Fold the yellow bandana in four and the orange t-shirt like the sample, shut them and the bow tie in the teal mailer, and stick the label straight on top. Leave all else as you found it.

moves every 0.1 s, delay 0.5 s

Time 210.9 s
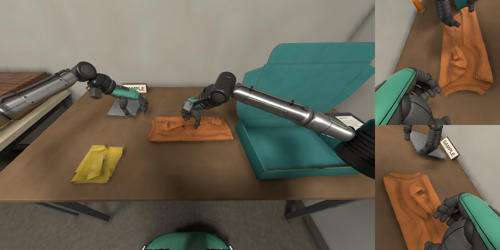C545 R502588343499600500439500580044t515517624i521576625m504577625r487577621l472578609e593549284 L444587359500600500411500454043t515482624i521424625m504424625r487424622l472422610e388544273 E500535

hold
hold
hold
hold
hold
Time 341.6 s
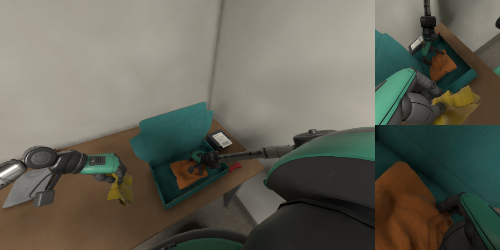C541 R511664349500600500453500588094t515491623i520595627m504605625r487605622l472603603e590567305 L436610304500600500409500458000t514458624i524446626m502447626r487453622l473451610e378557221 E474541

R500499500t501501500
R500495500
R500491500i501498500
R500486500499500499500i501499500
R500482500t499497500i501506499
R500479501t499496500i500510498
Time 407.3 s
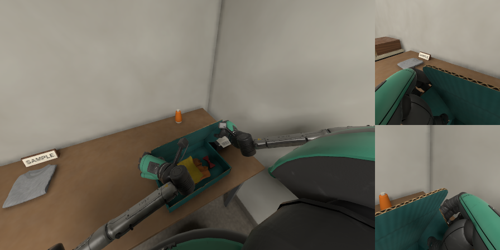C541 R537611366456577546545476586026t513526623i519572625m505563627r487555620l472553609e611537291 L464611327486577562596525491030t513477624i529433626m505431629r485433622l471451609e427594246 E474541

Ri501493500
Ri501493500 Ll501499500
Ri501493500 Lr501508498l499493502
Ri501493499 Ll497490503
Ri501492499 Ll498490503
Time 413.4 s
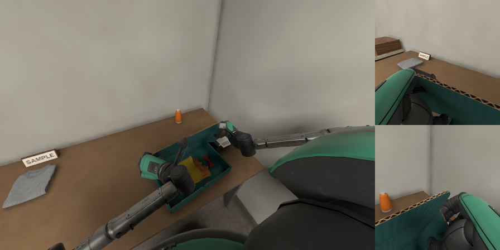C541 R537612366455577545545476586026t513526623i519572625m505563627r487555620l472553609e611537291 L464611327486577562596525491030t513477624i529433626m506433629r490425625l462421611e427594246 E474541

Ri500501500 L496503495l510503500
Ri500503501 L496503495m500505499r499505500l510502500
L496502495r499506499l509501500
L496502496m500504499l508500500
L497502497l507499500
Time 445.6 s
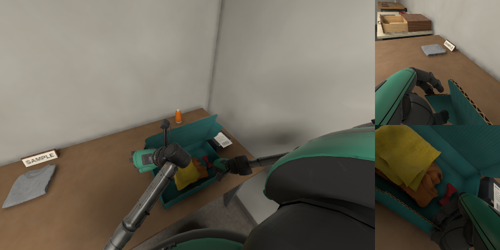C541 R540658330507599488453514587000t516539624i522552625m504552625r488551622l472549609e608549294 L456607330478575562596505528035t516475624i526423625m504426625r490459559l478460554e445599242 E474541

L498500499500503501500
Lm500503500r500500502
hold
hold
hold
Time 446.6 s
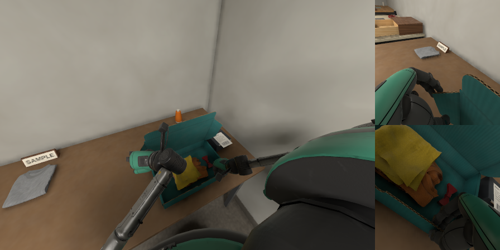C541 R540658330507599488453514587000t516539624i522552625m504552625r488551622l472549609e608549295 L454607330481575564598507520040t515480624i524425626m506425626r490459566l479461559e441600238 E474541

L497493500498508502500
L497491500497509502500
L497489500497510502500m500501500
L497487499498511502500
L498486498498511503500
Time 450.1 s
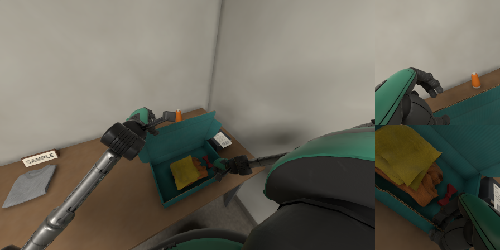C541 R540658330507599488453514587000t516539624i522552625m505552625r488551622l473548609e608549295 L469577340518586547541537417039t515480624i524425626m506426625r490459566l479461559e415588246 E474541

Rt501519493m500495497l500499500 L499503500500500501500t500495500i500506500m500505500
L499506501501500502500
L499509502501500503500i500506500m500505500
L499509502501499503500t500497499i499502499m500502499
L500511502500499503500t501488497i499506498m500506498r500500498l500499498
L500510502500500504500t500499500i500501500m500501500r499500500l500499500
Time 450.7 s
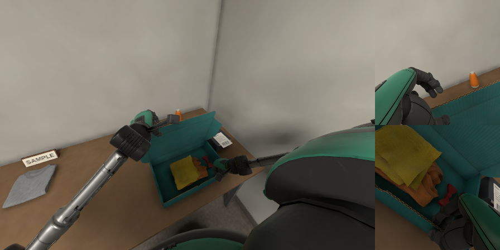C541 R540658330507599488453514587000t516539624i522552625m504552625r488551622l473548609e607549295 L471580341518586548541537417039t515480624i524425626m506426625r490459566l479461559e416588247 E474541

L499509502501500503500t501493499i500504500m500504499r500500498l500500499
L499507501501500502500t499505501i500498501m500498501r500500501l500500501
hold
L500502500500500501500
Lt500502501
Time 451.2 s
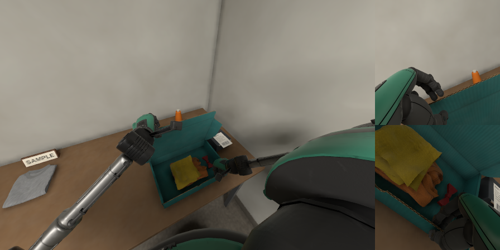C541 R540658330507599488454514587000t516539624i522552625m504552624r488551622l472548609e608549295 L470585343514586549540540418021t515470623i523434624m506434624r490459565l479461558e416589245 E474541

hold
Lt500498500i500502500m500502500
Lt500495500i500504500m500505500
Lt500495500i500504500
Lt500496500i500504500m500505500
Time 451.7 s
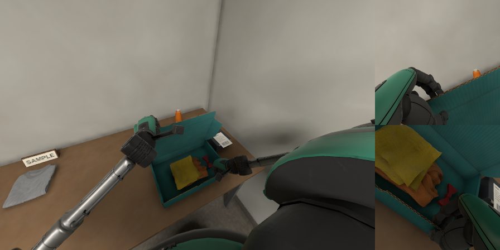C541 R540658330507599488454514587000t516539624i522552625m504552624r488551622l472548609e607549295 L470587343511586550539542418025t515473624i523433625m506433625r490459565l478461559e416590245 E474541

Lt500496500i500505500m500505500
Lt500496500m500505500
Lt500496500i500505500m500505500
Lt500496500i500505500m500505500
Lt500496500i500505500m500505500
Lt500496500i500505500m500505500
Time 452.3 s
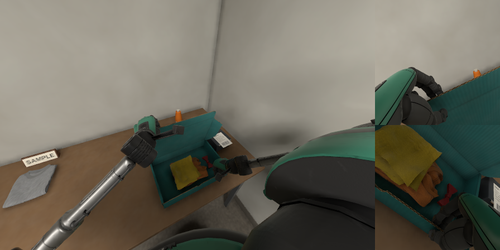C541 R540658330507599488454514587000t516539624i522552625m504552624r488551622l472548609e607549295 L470587343511586550539542418015t515469624i523438625m506438625r490459565l478461559e416590245 E474541

Lt500496500i500501500m500501500
Lt500495500
Lt500494498i499505498m500504498
Lt502483493i498511496m499511495r500500498l501500498
Lt504472486i496517493m498516491r500500497
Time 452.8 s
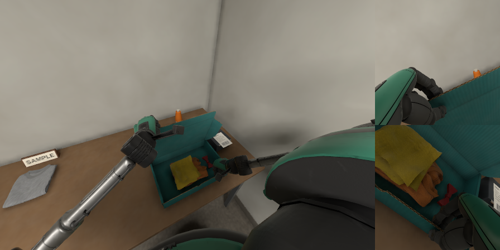C541 R540658330507599488454514587000t516539624i522552625m504552624r488551622l472548609e607549295 L470587343511586550539542418003t515463624i524444626m506445626r490459565l478461559e416589245 E474541

Lt504469483i496517492m498516490l501500497
Rm500496498l501499499 Lt504468483i496517492m498516491r500500497
Lr500500497l500500498
Lt504469484i495516493l500500498
Lr500500497l500500498
hold
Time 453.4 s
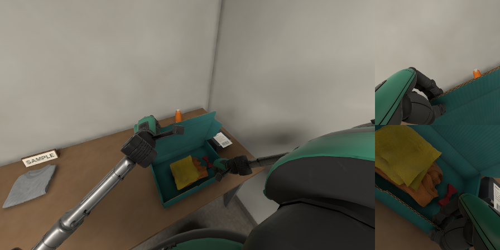C541 R540658330507599488454514587000t516539624i522552625m504552624r488551622l472548609e607549295 L470587343511586550539542418000t515460624i523447625m507448625r490459564l479461558e416590245 E474541

Li500517492r500499497l500499498
hold
hold
Lt504469484i503517492r499499499l500499498
hold
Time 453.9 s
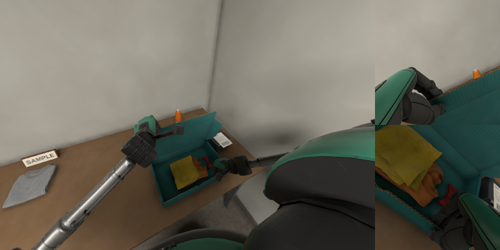C541 R540658330507599488454514587000t516539624i522552625m504552624r488551622l473548609e607549295 L470587343511586549539542418000t515459624i520447625m505448625r490460560l479460555e416590245 E474541

hold
L499501499502499501500t502469484i500516493r500499499
L500501499504499502500
L500501498505499502500
L499501498505500503500
L499502498506500503500t502469484i501517492
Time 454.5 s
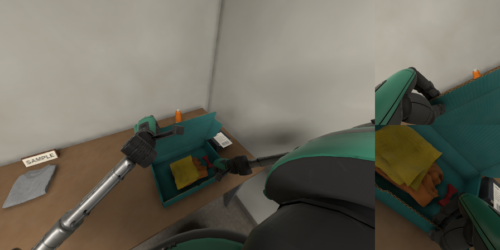C541 R540658330507599488454514587000t516539624i522552625m504552624r488551622l473549609e607549295 L470587343511586549538542418000t515460624i519448625m505448625r490458557l478459551e416590245 E474541

L499502498506499503500
L500502498507499503500
L500502498507499504500t500469484i498516493
L500502498507500504500
L500502498507500504500e496500495
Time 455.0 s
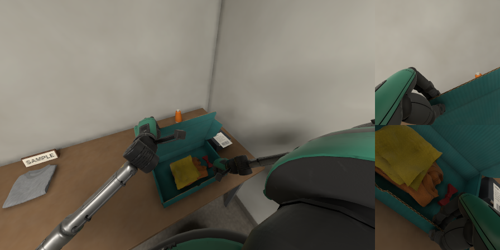C541 R540658330507599488454514587000t516539624i522552625m504552624r488551622l473549609e607549295 L470587343508583555538548421000t515459624i518447625m505448625r490457556l478459551e415590243 E474541

L500502498507500503500
L500502499508500504500
L500503499508500504500
L501503498508500504500
L501503498508500504500t499470484
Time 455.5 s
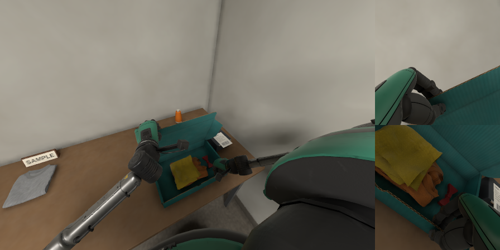C541 R540658330507599488454514587000t516539624i522552625m504552624r488551622l473549609e607549295 L470587342503577564535559427000t516459624i523447626m505448625r490457556l478459551e414592240 E474541

L500503498508500504500
L500503499508500504500
L500503499508500505500
Rt501519492l499499499 L500503499509500505500
L500503499509500505500t498470485
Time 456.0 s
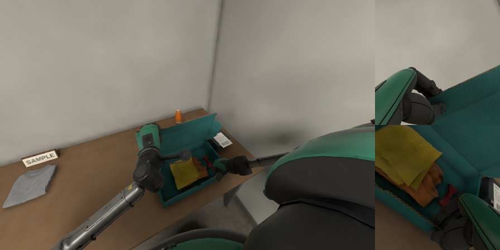C541 R540658330507599488454514587000t516539624i522552625m504552624r488551622l473549609e607549295 L470588341499568573532570436000t516459624i523446626m505448625r490457556l478459551e413593237 E474541

L500503499509500505500
L500503499509500505500
L500503499509500505500e498499500
L500504499509499505500
L500503499509499505500
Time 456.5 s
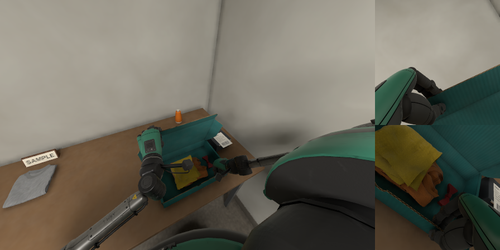C541 R540658330507599488454514587000t516539624i522552625m504552624r488551622l472549609e607549295 L471588341495557582527580446000t516459624i523446626m505448625r490457556l478459551e413594234 E474541

L500503499508500504500
L500503499508500504500t497470484i496518491m500515491
Ri498491496l501499500 L500504499509500505500
L500504499509500505500
L500502499508500505500i494516493m499514492
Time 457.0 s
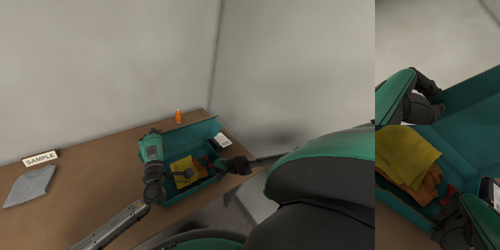C541 R540658330507599488454514587000t516539624i522553625m504552624r488551622l472549608e607549295 L471589340491545589521588457000t516459624i523445626m505448625r490457556l478459551e413594233 E474541

L500502499508500505500
L500502500508499504500
L499503500507499504500t496471485i496520491m501516490
L499503499507500504500
L499503499507500504500
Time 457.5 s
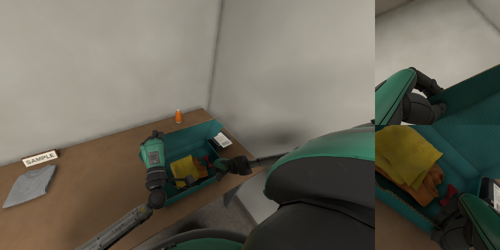C541 R540658330507599488454514587000t516539624i520553625m504552624r488551622l472549608e607549295 L472590339489533594516594469000t517459624i526446625m507448625r490457556l478459551e413594233 E474541

L499502500507500504500
Lm499515491
hold
hold
Lm497514492
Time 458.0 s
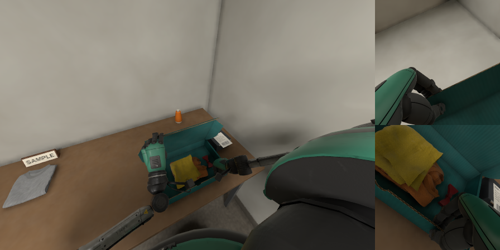C541 R540658330507599488453514587000t516540624i520553625m504552624r488551622l472549608e607549295 L472591338488522597510597479000t515459623i523445626m505448625r490457556l478459551e414594234 E474541

hold
hold
L499500501502499501500
Rt501519492i500492497 L498500501504499502500
L498501502505500502500
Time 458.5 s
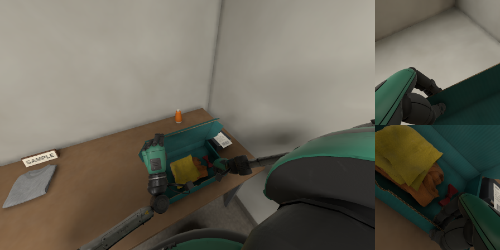C541 R540658330507599488454514587000t516540624i520553625m504552624r488551622l472549609e607549295 L472591338487517598508598484000t516459623i523445626m508448626r490457556l478459551e414594234 E474541

L498501502505500503500
L498501503505500503500
L498501503505500503500
L497501504505500503500
L497501504505500503500t495472486i496519492m497515491
L496501506505500503500
L496501507505500503500
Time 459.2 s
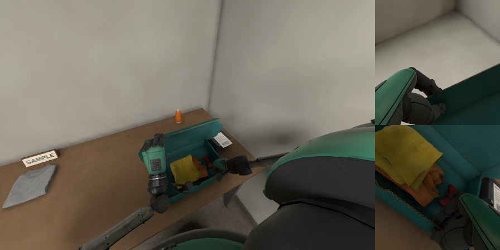C541 R540658330507599488453514587000t516540624i520553625m504553625r488551622l472549609e607549295 L472592338487513598506599488000t516459623i523445626m507448626r490457556l478459551e414594235 E474541

L495502509505500503500
L494503511505500503500
L493503511505499502500
L493503511504499502500
L493504510
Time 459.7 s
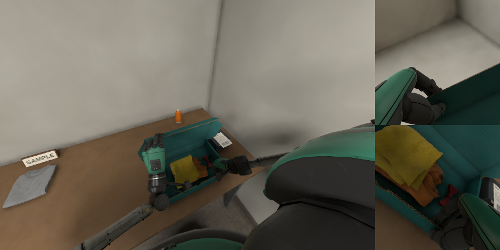C541 R540658330507599488453514587000t516540624i520553625m504553625r488551622l472549609e607549295 L471592340487505599502600495000t516459623i524445626m508448626r490457556l478459551e415593237 E474541

L494504509502500502500
L495504506
L497504504
hold
hold
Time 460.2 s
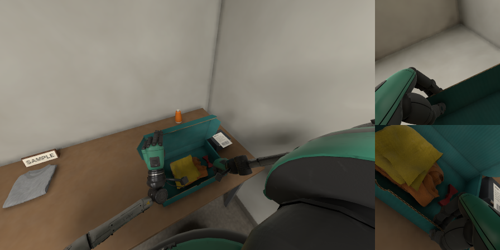C541 R540658330506599488453514587000t516540624i520553625m504553625r488551622l472549609e607549295 L469592344487498599499600502000t516458623i524445626m508447626r490457556l478459551e416592241 E474541

Lt495474487m496517490
Rt500518493i500491497m500495498l500499500
hold
hold
Lt498512500i500501500m501500500l501500500
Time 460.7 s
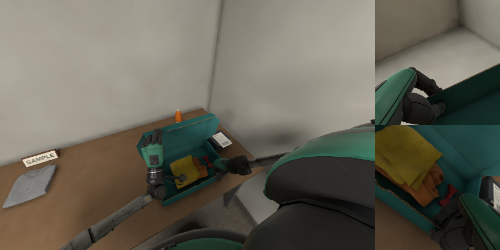C541 R540658330506599488453514587000t516540624i520553625m504553625r488551622l472549609e607549295 L468592346487495599498600505000t516458623i525445626m509447626r490457556l478459551e417592243 E474541

Lt498519502
Lt498524503i500501500
Lt498526501m499501499
Lt497521499
Lt498512498i499503499m499502499
Lm500502500
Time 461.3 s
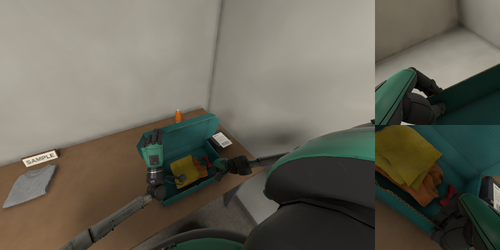C541 R540658330506599488454514587000t515540624i521553626m503553625r488551622l472549609e607549295 L468592346487495599498600505001t515460623i525444627m507446626r490457556l478459551e417592243 E474541

Lt500500499i499502500
Lt500499500
hold
Li499504499m500501500
Li499504499m500501499
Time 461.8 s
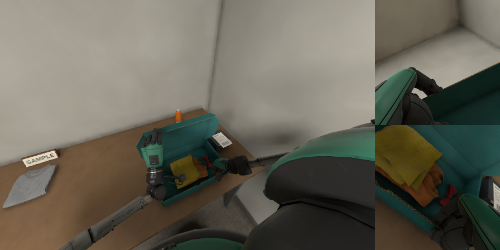C541 R540658330507599488454514587000t515540624i521553626m503553625r488551622l472549609e607549295 L468592346487495599498600504034t512492624i526441627m507444627r490457556l479459551e417592243 E474541

Li499503499
L499504500i500502499
L500505499
L501507499m499503499
L501508499i499503500
L501509499
L501509499m500505498
